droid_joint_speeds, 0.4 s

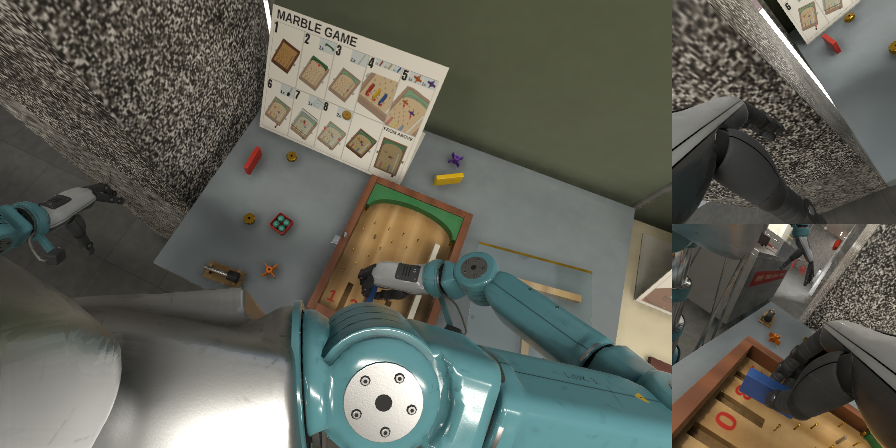R joints -62 69 18 118 125 -38 -88, 191 -303 92, -6 30 -95, 47 85 24, 7, tips 15 37 125, 21 58 126, 4 59 125. L joints 5 56 -28 131 29 -63 33, 371 241 127, 0 0 -100, -95 32 0, 96, tips 15 12 123, 21 -106 124, 4 -106 125. Torso joints 395. Base. Camera 41 -207 808, 39 -4 -92, -8 -100 1

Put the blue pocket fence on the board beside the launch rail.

[0.20, -0.59, 0.03, -0.28, -0.29, -0.57, -0.20, 1.00, 0.000, 0.000, 0.000, 0.000, 0.000, 0.000, 0.000, 0.000, 0.000, 0.00, 0.00, 0.00, 0.00, 0.00, 0.00, 0.00, 0.00, 0.000, 0.000, 0.000, 0.000, 0.000, 0.000, 0.000, 0.000, 0.000, 0.001, 0.000, 0.000, 0.000]
